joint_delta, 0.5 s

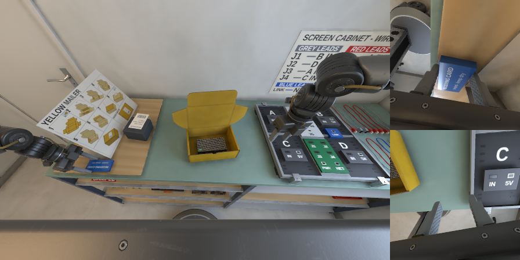R joints 117 51 -123 122 -72 8 -30, 439 -356 191, 0 0 -100, 12 -99 0, 50. L joints 80 78 -112 87 -51 29 11, 387 515 31, 3 -50 -86, 100 0 3, 57. Torso joints 818. Base. Head 0 52. Camera 125 0 647, 62 0 -79, 0 -100 0

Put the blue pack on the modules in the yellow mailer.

R502503500506499499503500 L534578523607450464514489 B500500500
